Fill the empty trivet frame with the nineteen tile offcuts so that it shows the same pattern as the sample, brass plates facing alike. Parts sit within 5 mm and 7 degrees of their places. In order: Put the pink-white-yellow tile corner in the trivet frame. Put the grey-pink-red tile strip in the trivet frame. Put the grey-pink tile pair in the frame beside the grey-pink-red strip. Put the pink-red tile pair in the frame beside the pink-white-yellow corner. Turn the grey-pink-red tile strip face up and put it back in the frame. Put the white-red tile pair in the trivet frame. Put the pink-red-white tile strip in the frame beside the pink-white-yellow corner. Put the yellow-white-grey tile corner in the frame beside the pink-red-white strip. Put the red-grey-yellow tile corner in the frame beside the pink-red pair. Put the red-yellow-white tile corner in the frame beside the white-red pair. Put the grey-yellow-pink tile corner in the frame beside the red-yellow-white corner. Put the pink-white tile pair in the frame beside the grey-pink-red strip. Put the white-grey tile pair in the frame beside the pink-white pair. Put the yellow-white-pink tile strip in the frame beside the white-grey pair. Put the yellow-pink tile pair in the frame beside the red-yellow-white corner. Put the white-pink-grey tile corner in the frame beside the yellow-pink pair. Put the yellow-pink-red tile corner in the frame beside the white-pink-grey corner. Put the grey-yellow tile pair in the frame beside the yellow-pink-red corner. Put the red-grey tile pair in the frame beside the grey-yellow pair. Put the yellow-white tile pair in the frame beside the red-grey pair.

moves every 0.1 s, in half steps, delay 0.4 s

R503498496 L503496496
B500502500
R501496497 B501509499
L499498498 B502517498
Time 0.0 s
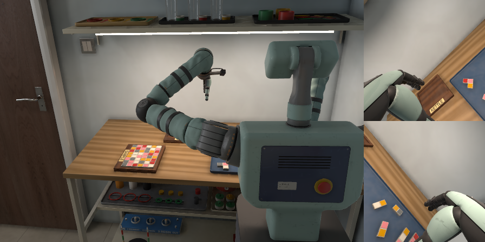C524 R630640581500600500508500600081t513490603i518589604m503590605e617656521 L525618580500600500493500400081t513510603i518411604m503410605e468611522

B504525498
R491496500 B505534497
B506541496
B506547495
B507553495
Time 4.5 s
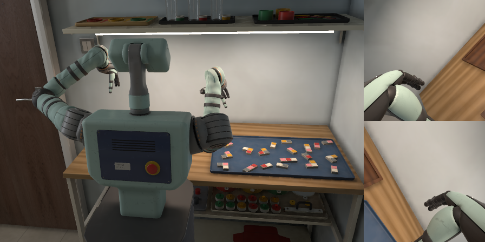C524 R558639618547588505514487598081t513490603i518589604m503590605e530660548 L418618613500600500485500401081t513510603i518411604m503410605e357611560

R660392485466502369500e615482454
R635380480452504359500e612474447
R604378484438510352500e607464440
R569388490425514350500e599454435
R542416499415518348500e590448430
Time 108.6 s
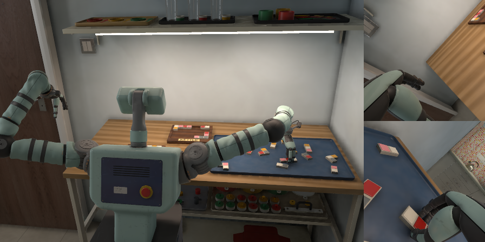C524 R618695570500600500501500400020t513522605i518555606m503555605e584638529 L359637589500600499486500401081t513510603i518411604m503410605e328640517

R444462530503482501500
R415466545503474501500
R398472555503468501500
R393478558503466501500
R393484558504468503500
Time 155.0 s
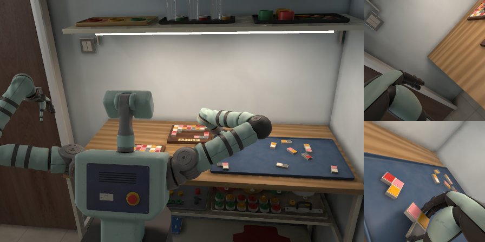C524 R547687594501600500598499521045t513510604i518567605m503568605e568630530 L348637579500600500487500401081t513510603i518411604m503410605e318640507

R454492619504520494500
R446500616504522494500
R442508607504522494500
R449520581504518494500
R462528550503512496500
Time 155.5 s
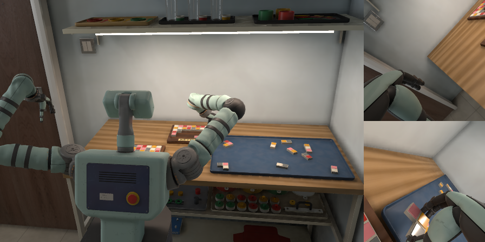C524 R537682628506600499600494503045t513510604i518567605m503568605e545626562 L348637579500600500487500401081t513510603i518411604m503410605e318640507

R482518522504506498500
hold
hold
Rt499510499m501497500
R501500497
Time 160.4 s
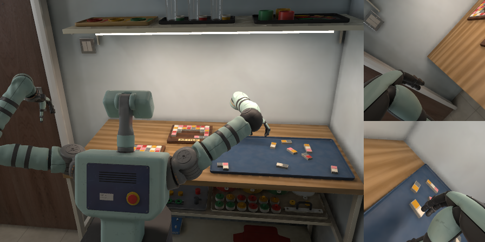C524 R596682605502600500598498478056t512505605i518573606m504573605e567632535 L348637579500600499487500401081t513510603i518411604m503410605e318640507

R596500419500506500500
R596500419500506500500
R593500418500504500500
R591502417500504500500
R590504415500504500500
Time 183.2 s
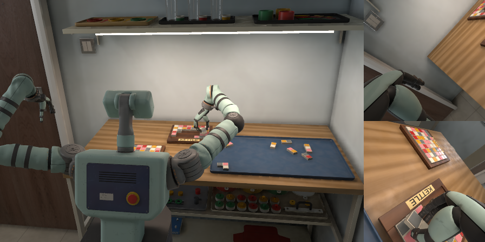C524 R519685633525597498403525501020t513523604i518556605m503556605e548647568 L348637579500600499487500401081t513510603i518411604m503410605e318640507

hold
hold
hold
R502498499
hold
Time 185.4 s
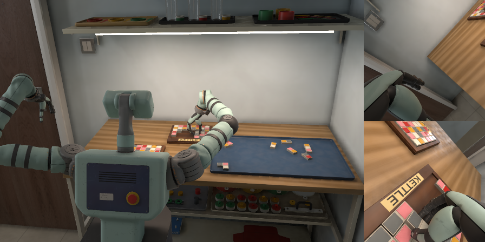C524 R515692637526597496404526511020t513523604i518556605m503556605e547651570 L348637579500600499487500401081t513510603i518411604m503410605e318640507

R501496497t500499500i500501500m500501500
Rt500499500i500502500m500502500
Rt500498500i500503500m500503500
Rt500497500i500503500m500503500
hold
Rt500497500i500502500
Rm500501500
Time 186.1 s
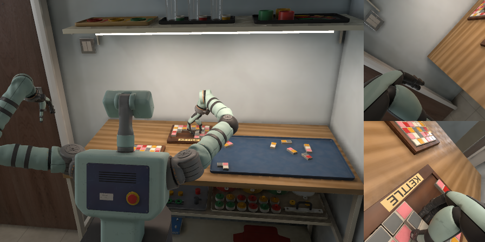C524 R515692637526597496404526511024t512521604i518558605m503558605e547651570 L348637579500600499487500401081t513510603i518411604m503410605e318640507

hold
R501494497
R501490497
R501484497
R501478497
R511474490501492502500
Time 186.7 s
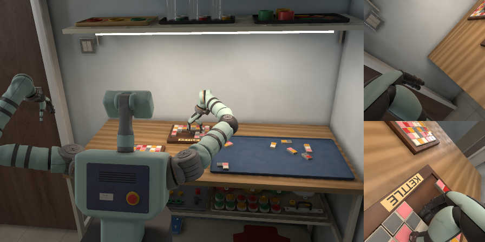C524 R515692637526597496404526511031t512518604i518561605m503561605e547650570 L348637579500600499487500401081t513510603i518411604m503410605e318640507

R529472477499478503500
R553476463499458503500
R573480450500440504500
R586484444498430505500
R590488444496426506500
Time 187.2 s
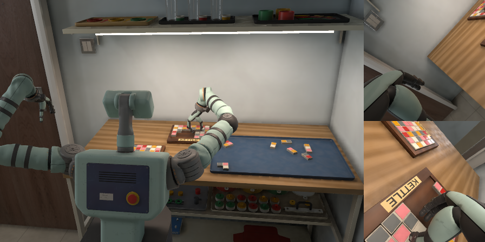C524 R517687636525597498403525507031t512518604i518561605m503561605e548647568 L348637579500600499487500401081t513510603i518411604m503410605e318640507

R590490447496426506500
R591490450496426504500
R594492451495426503500
R597494452494426501500
R596496455494426501500
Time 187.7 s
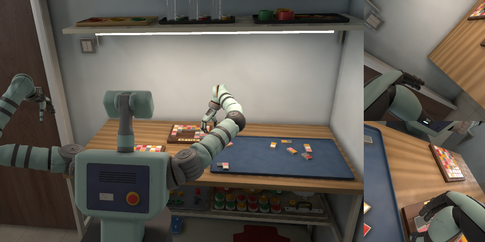C524 R538683623517598511416520449031t512518604i518561605m503561605e555641560 L348637579500600500487500401081t513510603i518411604m503410605e318640507

R597496456494426501500
R600496459493426499500
R601496461492426497500
R600496464494426496500
R601498465494426496500
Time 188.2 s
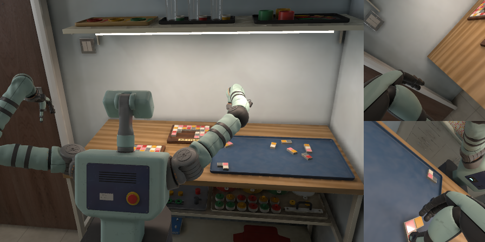C524 R563682610504599514469515406031t512518604i518561605m503561605e555633555 L348637579500600499487500401081t513510603i518411604m503410605e318640507

R602500467494426496500e529508463
R606502470496426496500e539520456
R606504472496426493500e539520452
R607504473496426493500e534520447
R606506476496424493500
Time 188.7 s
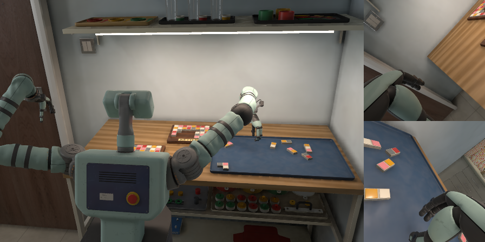C524 R591682600496600508537509408031t512518604i518561605m503561605e560630547 L348637579500600499487500401081t513510603i518411604m503410605e318640507

R607508478498424492500
R598512481500434491500
R577518484501450493500
R547514490502466495500
R519504497
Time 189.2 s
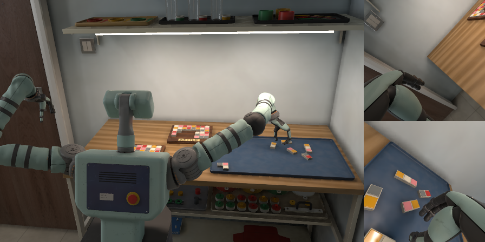C524 R620685593496600501589503454031t512518604i518561605m503561605e570636533 L348637579500600500487500401081t513510603i518411604m503410605e318640507

R504498498
hold
hold
R499496498500500500500
B501499500
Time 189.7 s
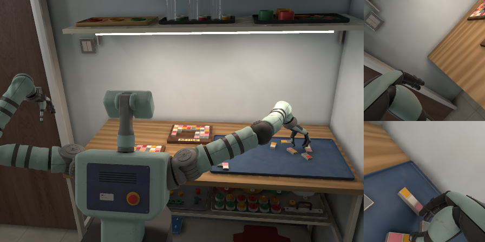C524 R634688590500600500599500486031t512518604i518561605m503561605e572639528 L348637579500600500487500401081t513510603i518411604m503410605e318640507

B506492500
B514480499
B519472498
B519472498
B514480499
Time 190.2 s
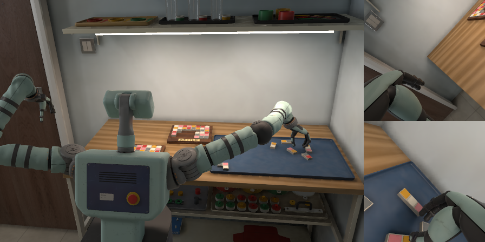C524 R635687590501600500599499486031t512518604i518561605m503561605e574639529 L348637579501600500487500401081t513510603i518411604m503410605e319640508

R492486493
hold
hold
hold
hold
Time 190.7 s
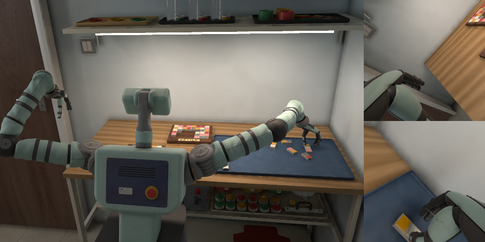C524 R651690597499600500599501485031t512518604i518561605m503561605e587639534 L365636588499600499486499401081t513510603i518411604m503410605e332640514

hold
hold
hold
hold
hold
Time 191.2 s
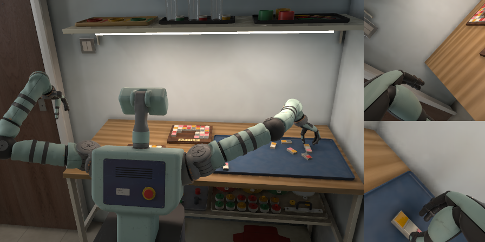C524 R649689596500600500599500486031t512518604i518561605m503561605e586640534 L363637587500600499486499401081t513510603i518411604m503410605e331640514

R498516501
R496532500
R496528500500498500500
R496518497
hold
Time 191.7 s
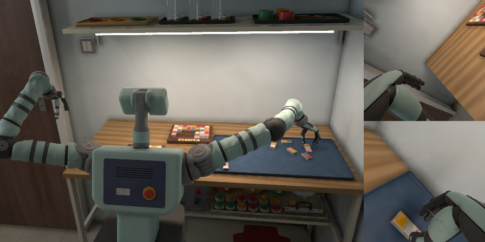C524 R648690596500600500599500486031t512518604i518561605m503561605e586640534 L362637586500600500486500401081t513510603i518411604m503410605e331640514

hold
R499498498
hold
Rt500503500i500497500m500498500
Rt500505500i500495500m500495500
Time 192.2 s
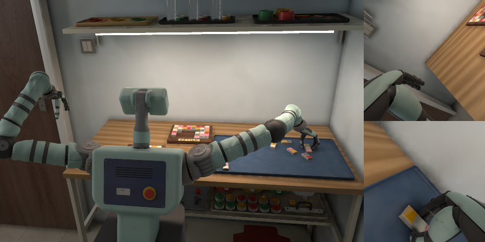C524 R648695596500600500599500486031t512518604i518561605m503561605e587641534 L362637586500600500486500401081t513510603i518411604m503410605e331640514

Ri500495500
Rt500504500i500495500m500495500
Rt500504500i500495500m500495500
Rt501503500i500498500m501500500
Rt501507498i500497499m500499499
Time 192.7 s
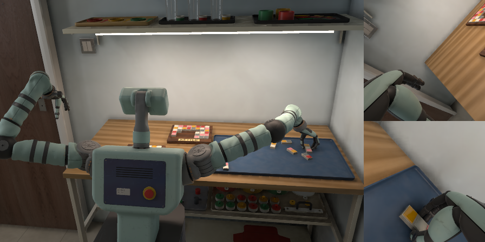C524 R648695596500600500599500486023t512521604i518557605m503557605e587641534 L362637586500600499486500401081t513510603i518411604m503410605e331640514

Rt501510497i500495498
R499494498m500498499
R499486498t501510498i500493498m500495499
R495478498500502500500
R475468504501516502500
R450462512501530502500
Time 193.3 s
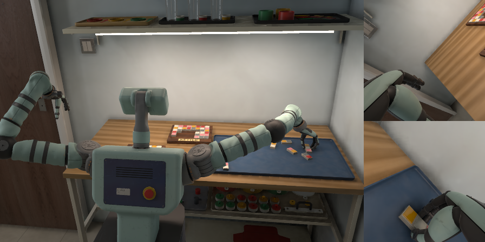C524 R648695596500600500599500486020t513523604i518556605m503556605e587641534 L362637586500600499486500401081t513510603i518411604m503410605e331640514

R420464520500550504500
R394470526501566506500
R385476528503572505500
R382480527503574505500
R382484527503576505500
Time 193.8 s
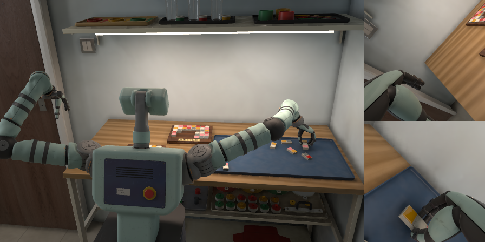C524 R641689598499600501595501470020t513523605i518555605m503555605e584638539 L362637586500600500486500401081t513510603i518411604m503410605e331640514

R382488527504576504500
R382490527504574504500
R382492527504574504500
R382494527506574504500
R381494526506574504500
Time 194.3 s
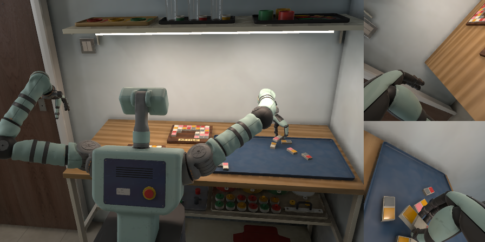C524 R609684607497600506554507416020t513523605i518555605m503555605e575633554 L362637587500600499486500401081t513510603i518411604m503410605e331640514

R381496526505576502500e483512524
R382498527507576501500e489516523
R380498528506574499500
R382498527504574500500
R382500527504574500500
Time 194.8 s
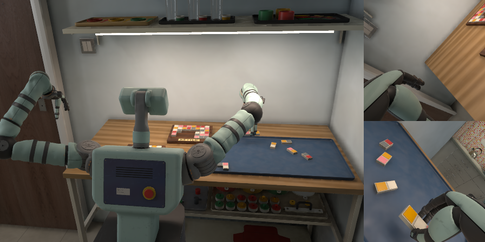C524 R577682616503599513486513402020t513523605i518555605m503555605e569633562 L362637587500600499486500401081t513510603i518411604m503410605e331640514

R382502527505574497500
R382504527505576497500
R380504528505576497500
R381506530504576498500
R385510530504572498500
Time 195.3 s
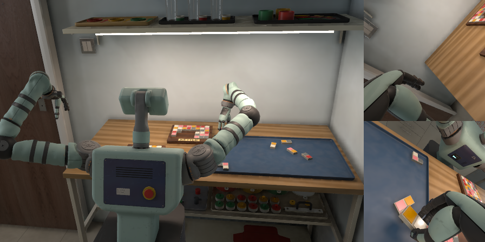C524 R545682625516598512427520435020t513523605i518555605m503555605e568642568 L362637587500600499486500401081t513510603i518411604m503410605e331640514

R407516524502560499500t500510497
R432518516502544499500
R463512507503524501500
hold
hold
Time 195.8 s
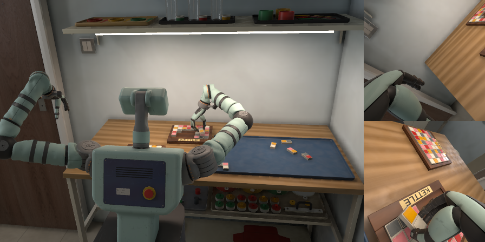C524 R514685634526597500403526497020t513523605i518555605m503555605e561650576 L362637587500600499486500401081t513510603i518411604m503410605e331640514

hold
R502506499503498501500
R501512502504496500500
R503516501
R501520497
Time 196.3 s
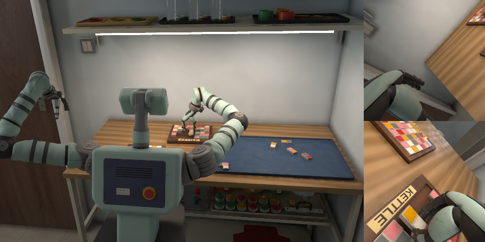C524 R507687635525597497404525512020t513523604i518555605m503555605e559651577 L362637586500600499486500401081t513510603i518411604m503410605e331640514

R502512495
hold
R502498495
R502498495
R502496495
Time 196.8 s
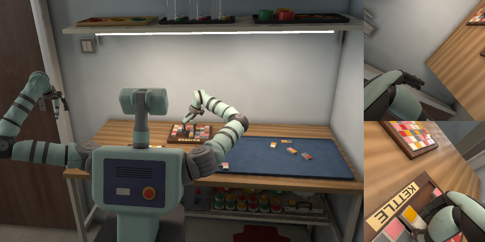C524 R507692636525597499404525511020t513523604i518555605m503555605e560654577 L362637587500600499486500401081t513510603i518411604m503410605e331640514

hold
hold
Rt500507499i499495499m501497499
Rt500502500i500498500m500499500
Rt500499500i500501500m500501500
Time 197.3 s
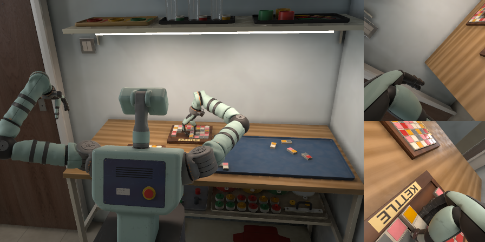C524 R508692635525597499404525511020t512523604i518555605m503555605e561654577 L362637587500600499486500401081t513510603i518411604m503410605e331640514

Rt500499500i500502500m500502500
Rt500499500i500502500m500502500
Rt500498500i500503500m500503500
Rt500497500i500504500m500504500
hold
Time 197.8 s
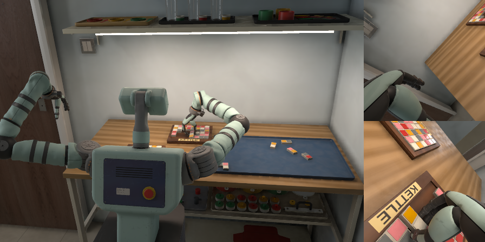C524 R508692635525597499404525511023t512521605i518557606m503557606e561654577 L362637587500600499486500401081t513510603i518411604m503410605e331640514

hold
hold
hold
R507496496
R512496496
R510496497
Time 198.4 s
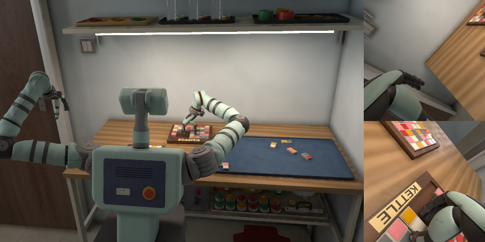C524 R508692635525597499404525511030t512518605i518561606m503561606e561654577 L362637587500600499486500401081t513510603i518411604m503410605e331640514

R508496498
R505494497
R501488497
R499480498
R504476494500498500500
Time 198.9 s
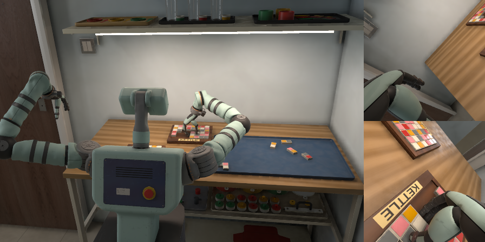C524 R509692635525597499404525511030t512518605i518561606m503561606e562654576 L362637586500600499486500401081t513510603i518411604m503410605e331640514

R524472481501486502500
R549472469502472504500
R578476450498458505500
R603480438496446506500
R614484437496440506500
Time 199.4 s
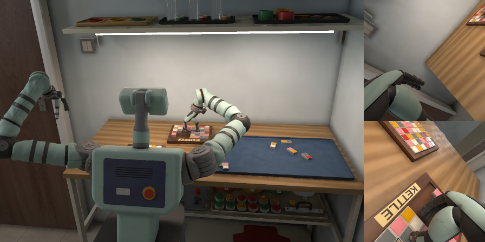C524 R512687634525597501403525507031t512518605i518561606m503561606e563651575 L362637587501600499486499401081t513510603i518411604m503410605e331640514

R616490438496438506500
R618492441496438506500
R618494446494438505500
R620494449493438504500
R622496453492438502500
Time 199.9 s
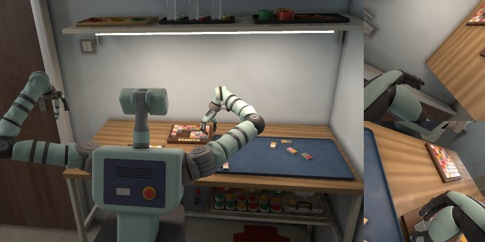C524 R538683618516598510411519458031t512518605i518561606m503561606e576646559 L362637586500600500486500401081t513510603i518411604m503410605e331640514

R623498455492440502500
R623498459492440502500
R624500461493440499500e483454497
R625500464492440497500
R627500468492438497500
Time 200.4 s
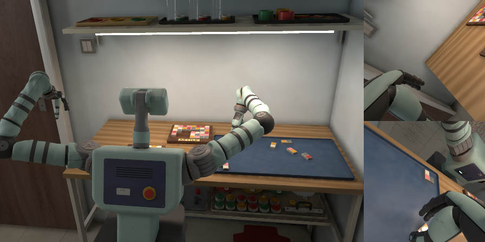C524 R571682605504599511449512415031t512518605i518561606m503561606e580638549 L362637586500600499486500401081t513510603i518411604m503410605e331640514

R627502473494440496500
R626506475493440495500
R623512477493442495500
R600518481495454494500
R572518487497468495500e514534506
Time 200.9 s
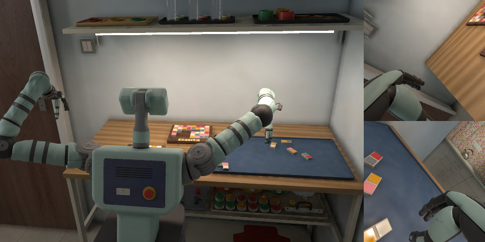C524 R605684595498600505503505400031t512518605i518561606m503561606e577631549 L362637586500600499486500401081t513510603i518411604m503410605e331640514

R538510495498482496500
hold
R499496498
hold
Rt500498500i500501500m500501500
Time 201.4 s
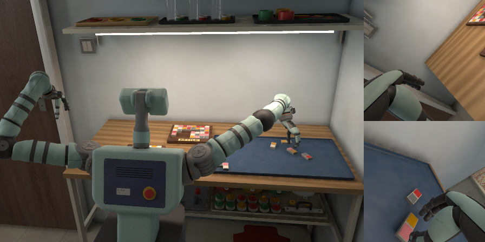C524 R628688591498600500539501408031t512518605i518561606m503561606e579637550 L362637586500600500486500401081t513510603i518411604m503410605e331641514

R499500498t500492500i500507500m500507500
R499504498t501487500i500512500m500512500
R498506496
R498506496501500497500
R498504496t500497500
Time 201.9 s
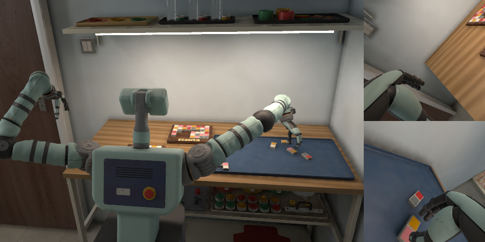C524 R628689591499600500539500408034t512516605i518563606m503563606e579637550 L362637586500600500486500401081t513510603i518411604m503410605e331640514

R498502496
R498504496
R499506498
R499514498
R499520498
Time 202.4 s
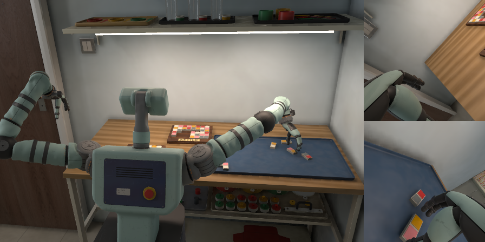C524 R628691591501600500539500408056t513505605i518573606m503573606e580638549 L362637586500600500486500401081t513510603i518411604m503410605e331640514

R498512496
hold
hold
R499496498
hold
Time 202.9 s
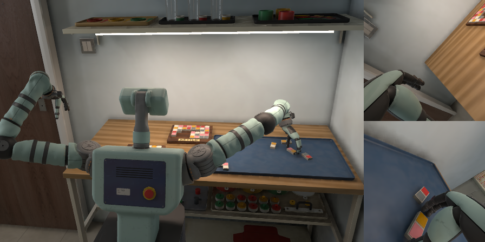C524 R628695591500600500539500408056t513505605i518573606m503573606e581640549 L362637587500600499486500401081t513510603i518411604m503410605e331640514

Rt500502500i500498500m500497500
Rt500504500i500496500m500495500
Rt500504500
Rt500504500i500496500m500495500
Rt500504500i500495500m500495500
Rt500499500m500499500
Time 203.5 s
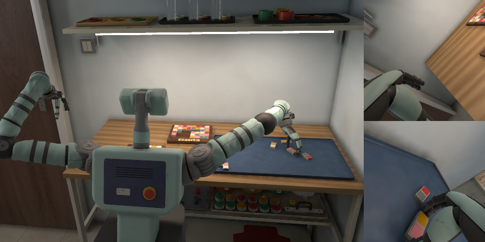C524 R628695591501600500539500408054t513506605i518572606m503572606e581640549 L362637586500600499486500401081t513510603i518411604m503410605e331640514

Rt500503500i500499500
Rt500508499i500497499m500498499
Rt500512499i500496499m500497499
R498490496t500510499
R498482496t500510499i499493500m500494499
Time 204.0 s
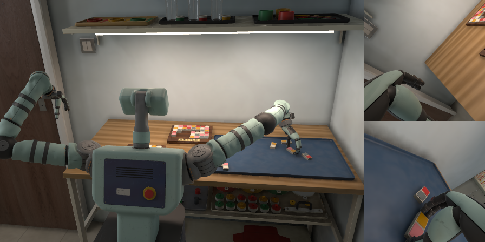C524 R628695591501600500539500408047t513507605i518567606m503567606e581640549 L362637586500600499486500401081t513510603i518411604m503410605e331640514

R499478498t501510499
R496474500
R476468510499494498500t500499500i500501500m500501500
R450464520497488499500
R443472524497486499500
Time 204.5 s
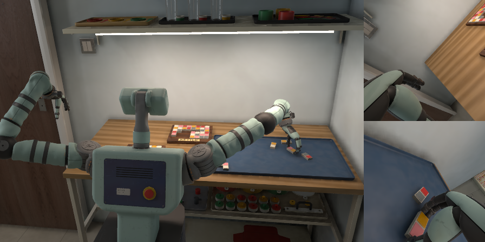C524 R628693591500600500539500408042t513512604i518566605m503566605e580639549 L362637586500600499486500401081t513510603i518411604m503410605e331640514

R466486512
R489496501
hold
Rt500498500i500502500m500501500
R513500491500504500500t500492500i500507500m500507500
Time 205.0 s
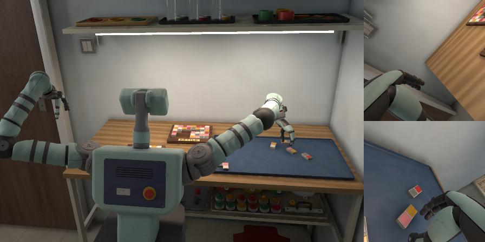C524 R619686596502600499547498412037t513515604i517564605m503565605e578633548 L362637586500600499486500401081t513510603i518411604m503410605e331640514

R530502485501508502500t500491500i500509500m500509500
R539506480504510503500
R541508480503510501500
R528504484500508500500
R510498493
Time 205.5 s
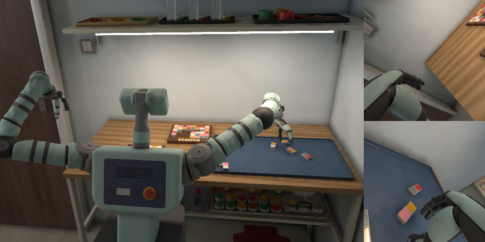C524 R621687595501600499545498411045t513511604i517568605m503568605e579635549 L362637586500600499486500401081t513510603i518411604m503410605e331640514

hold
hold
hold
hold
hold
